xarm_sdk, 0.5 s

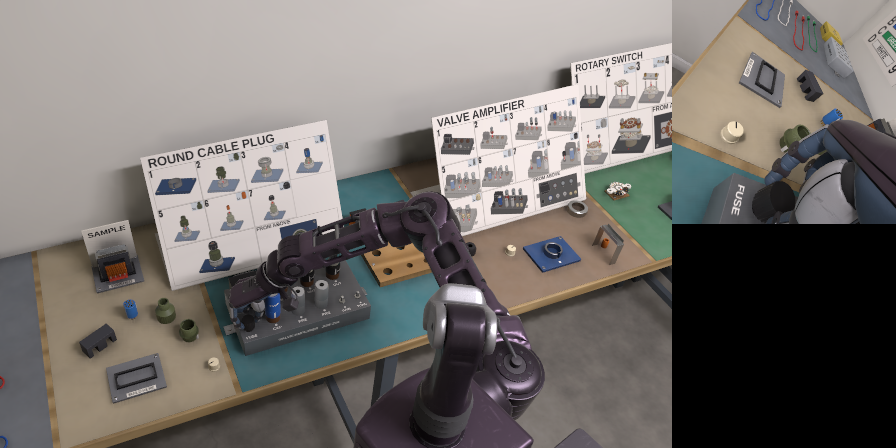R 561 -20 70, 1 -1 -100, 57 82 -1, 9, tips 4 23 105, 22 51 106, 6 38 58, -8 35 52, -18 33 47. Base. Camera -204 381 1162, 56 -45 -69, -60 -80 4
arm.set_servo_cartesian([560.9, -19.7, 70.5, -179.7, 0.6, 145.4])
arm.set_gripper_position(95)
arm.move_thumb(4.5, 23.1, 105.0)
arm.move_index(21.7, 51.0, 105.7)
arm.move_middle(5.7, 38.3, 57.6)
arm.move_ring(-8.4, 35.2, 52.1)
arm.move_little(-18.1, 33.3, 46.9)
base.move(0.0, 0.0, 0.0)

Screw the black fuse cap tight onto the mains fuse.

arm.set_servo_cartesian([560.8, -19.9, 70.5, -179.6, 0.6, 145.4])
arm.set_gripper_position(0)
arm.move_thumb(15.9, 27.4, 102.6)
arm.move_index(13.4, 48.5, 103.9)
arm.move_middle(5.7, 38.3, 57.3)
arm.move_ring(-8.5, 35.2, 51.8)
arm.move_little(-17.5, 33.4, 46.1)
base.move(0.0, -0.1, 0.0)
